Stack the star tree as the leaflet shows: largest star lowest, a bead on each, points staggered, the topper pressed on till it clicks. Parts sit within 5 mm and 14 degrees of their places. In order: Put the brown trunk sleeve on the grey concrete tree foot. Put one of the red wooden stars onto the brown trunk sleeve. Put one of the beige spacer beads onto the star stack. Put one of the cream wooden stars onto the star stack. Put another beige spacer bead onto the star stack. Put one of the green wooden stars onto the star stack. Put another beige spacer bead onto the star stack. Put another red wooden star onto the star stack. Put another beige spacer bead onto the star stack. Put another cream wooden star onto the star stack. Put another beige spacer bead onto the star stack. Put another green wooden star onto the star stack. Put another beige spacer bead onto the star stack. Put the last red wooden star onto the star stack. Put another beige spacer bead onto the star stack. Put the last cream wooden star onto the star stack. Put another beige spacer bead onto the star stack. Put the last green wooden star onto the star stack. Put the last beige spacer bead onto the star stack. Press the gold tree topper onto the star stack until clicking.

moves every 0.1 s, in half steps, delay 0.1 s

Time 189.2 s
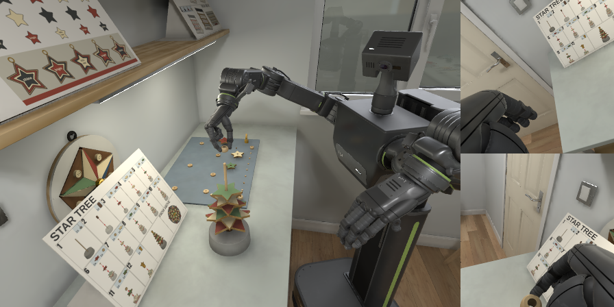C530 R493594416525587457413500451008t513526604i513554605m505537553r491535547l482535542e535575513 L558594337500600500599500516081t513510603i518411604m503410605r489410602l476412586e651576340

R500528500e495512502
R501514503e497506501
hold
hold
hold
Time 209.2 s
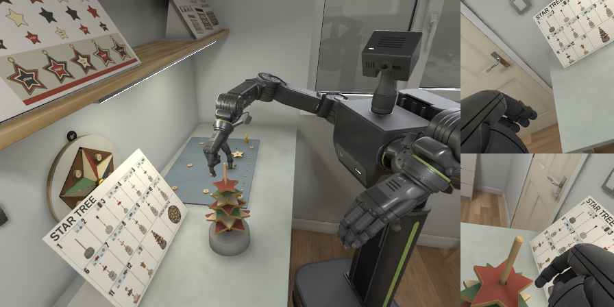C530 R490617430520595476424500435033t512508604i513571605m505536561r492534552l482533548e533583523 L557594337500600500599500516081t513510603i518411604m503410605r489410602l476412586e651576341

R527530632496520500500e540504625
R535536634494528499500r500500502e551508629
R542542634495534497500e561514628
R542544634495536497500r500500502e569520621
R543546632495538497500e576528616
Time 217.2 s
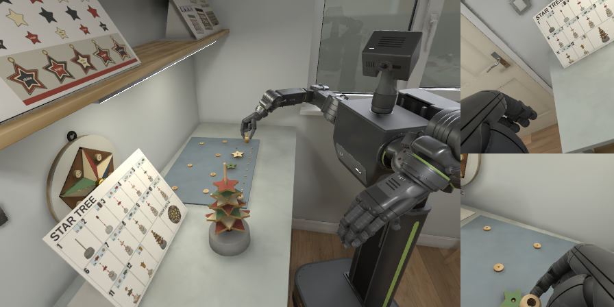C530 R513639524490587451402500520007t513526604i513554605m506537553r491535547l482535543e602612585 L558594337500600500599500516081t513510603i518411604m503410605r489410602l476412586e651576341

R477438374500472500500
R477440374499472502500
R476438376499472502500
R476438376497472501500e390432455
R478438375497472501500
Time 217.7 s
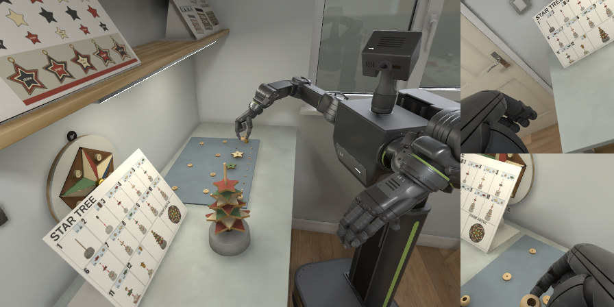C530 R508627500500587451400500501007t513526604i513554605m506537553r491535547l482535543e581603582 L557594337500600500599500516081t513510603i518411604m503410605r489410602l476412586e651576341

R477438377499472502500
R477438377499472502500
R477438374499472502500
R477438374497472501500
R476436376497472501500e423446407
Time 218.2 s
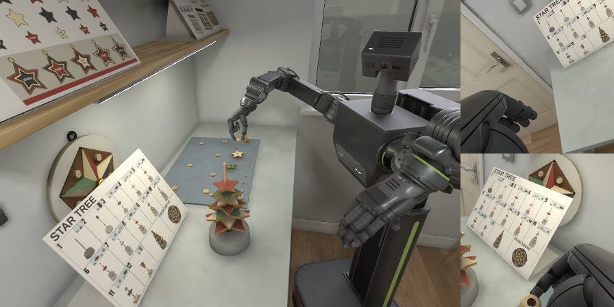C530 R504614473510587452402500480007t513526604i513555605m506537553r491535547l482535543e560589568 L558594337500600500599500516081t513510603i518411604m503410605r489410602l476412586e651576341

R476438376497472501500
R477438377499474502500
R477438377499474502500
R476438376499476502500
R476440376497478501500
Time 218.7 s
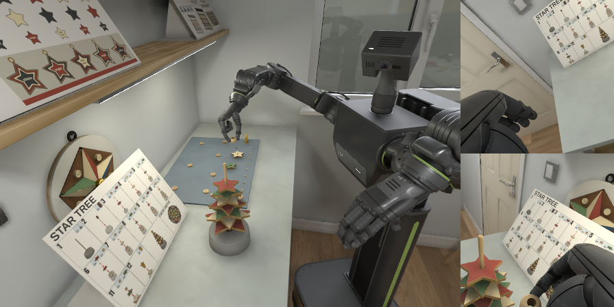C530 R498600444521587455409501459007t513526604i513555605m506537553r491535547l482535543e542577541 L558594337500600500599500516081t513510603i518411604m503410605r489410602l476412586e651576341

R476446380497484501500e464478376
R478456388497488501500e476480380
R481472404
R484488419
R487512443t500511497i502488496r500501500
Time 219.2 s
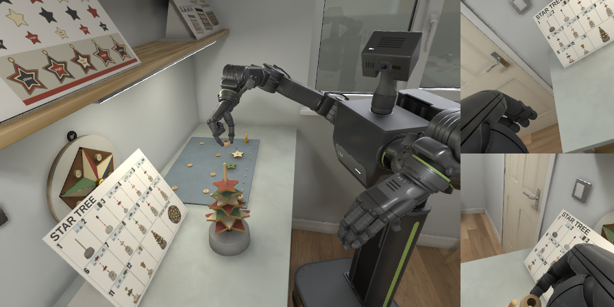C530 R494592422525587457413501451007t513526604i513555605m506537553r491535547l482535543e537574520 L558594337500600500599500516081t513510603i518411604m503410605r489410602l476412586e651576341

R490532463
R493542483
R498542495499500502500
R502528501
hold
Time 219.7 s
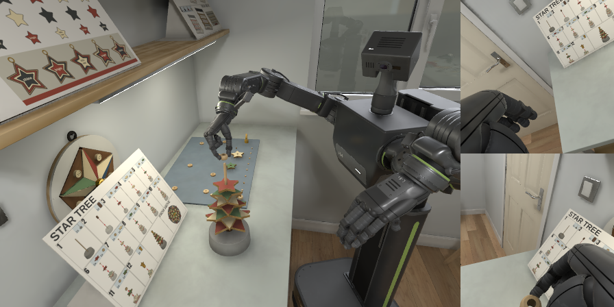C530 R493599415525587457413500451007t512526604i513554605m506537553r491536547l482535543e535576512 L557594337500600500599500516081t513510603i518411604m503410605r489410602l476412586e651576341

hold
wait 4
R503498506
hold
hold
hold
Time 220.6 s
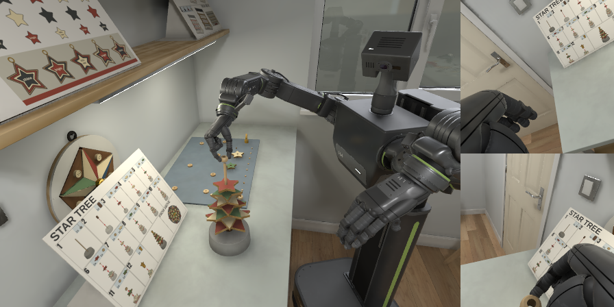C530 R493600415525587457413500451007t512526604i513554605m506537553r491536547l482535543e534577513 L558594337500600500599500516081t513510603i518411604m503410605r489410602l476412586e651576341

Rt502512496i502489497
hold
hold
R503504504
R503508504
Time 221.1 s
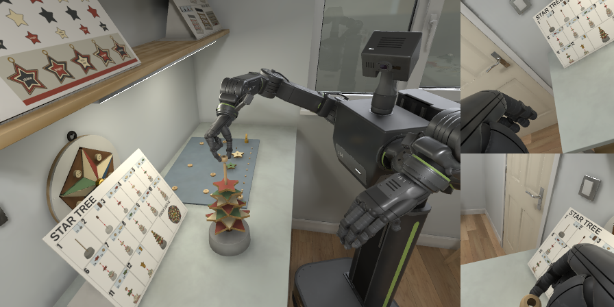C530 R493600415525587457413500451007t512526604i513554605m506537553r491536547l482535543e534577513 L558594337500600500599500516081t513510603i518411604m503410605r489410602l476412586e651576341

R501512503
R501512503
R501512503
R503514504
R504520502
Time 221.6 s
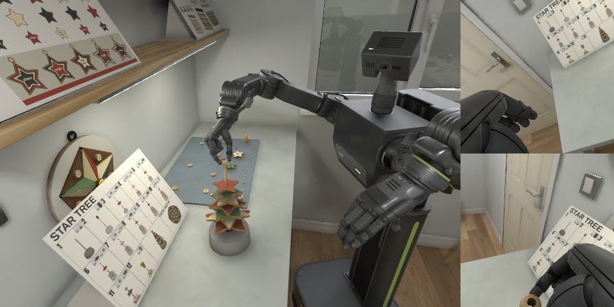C530 R493602415525587457413500451007t513526604i513554605m506537553r491536547l482535543e534578514 L558594337500600500599500516081t513510603i518411604m503410605r489410602l476412586e651576341

R504528502
R504540502
R501552503
R501560503
R503560504
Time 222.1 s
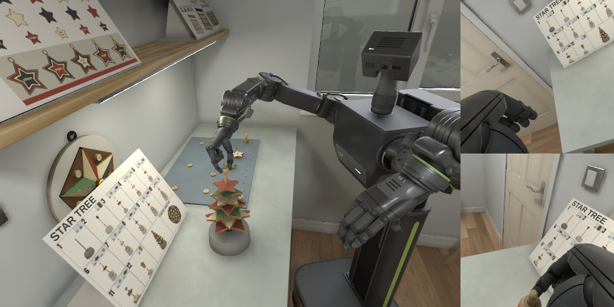C530 R493610415525587457413500451007t513526604i513554605m506537553r491536547l482535543e533581515 L558594337500600500599500516081t513510603i518411604m503410605r489410602l476412586e651576341

R503550504
R503536504e496512503
R501520503t502511497e498504499
hold
R504502502
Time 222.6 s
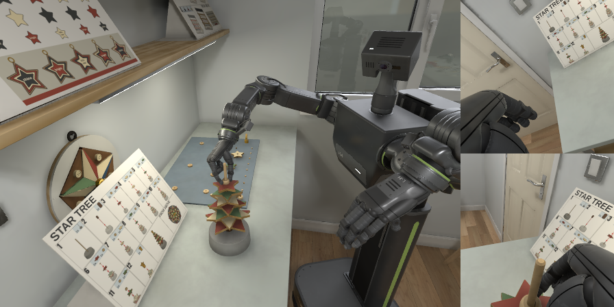C530 R493619415525587457413500451007t513526604i513554605m506537553r491536547l482535543e532584516 L558594337500600500599500516081t513510603i518411604m503410605r489410602l476412586e651576341

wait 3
R501498503t501506499i501494499
Rt499500500i500499500
Rt500499500i500501500
R503496504t500499500i500501500
R503482504t500498500i500502500
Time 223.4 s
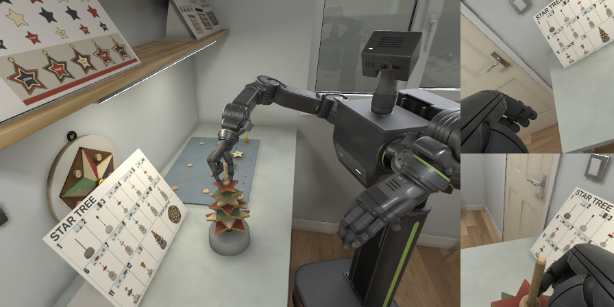C530 R493619415525587457413500451009t513525605i513555606m506537553r491536547l482535543e532584516 L558594337500600500599500516081t513510603i518411604m503410605r489410602l476412586e651576341

R502468508t500497500i500503500
R503466520t500491500i500508500m500499504r500498502l500500501
R503472536t500488500i500510500m500500505r500497503l501498503
R503484558m500500505r500499505l500498504
R503494579500502500500m500500505r500500504l500499502
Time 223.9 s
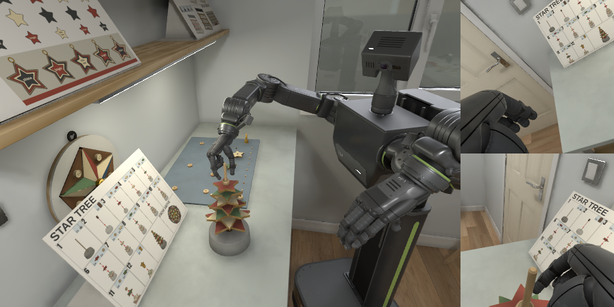C530 R493615417525587457413500451021t513516605i513564606m506537556r491534549l482534544e533583518 L558594337500600500599500516081t513510603i518411604m503410605r489410602l476412586e651576341

R508508600500506500500m500500504r500500503l500500501
R511520615500512500500l500500501e530502600
R517534625503520499500m499500502r500500502
R520542628503528499500l500500501
R521548629505534498500m500500501r500500502l501500501
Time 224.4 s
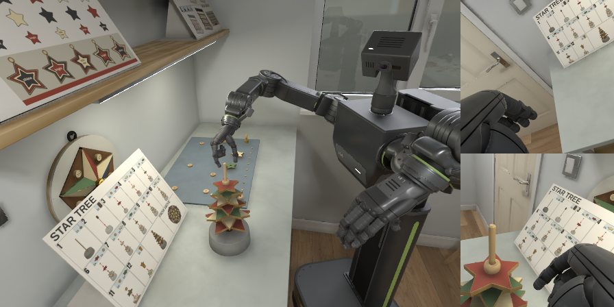C530 R494617438521587455410499457029t513511605i513567606m505537562r492534554l481533547e538583537 L557594337500600500599500516081t513510603i518411604m503410605r489410602l476412586e651576341

R521550629505536498500l501500501
R522550628505538498500l501500501
R522552628505540498500l500500502
R522552628504540500500
R524552629504540500500e573538580
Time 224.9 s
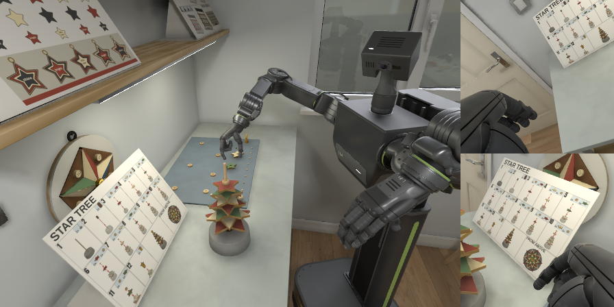C530 R498629467508588453401501485029t513511605i513567606m505537563r492534556l482533550e553589562 L558594337500600500599500516081t513510603i518411604m503410605r489410602l476412586e651576341

R524552629505540498500e577536573
R522552628505540498500
R521552627505540498500
R521552627505540498500
R522552628505540498500
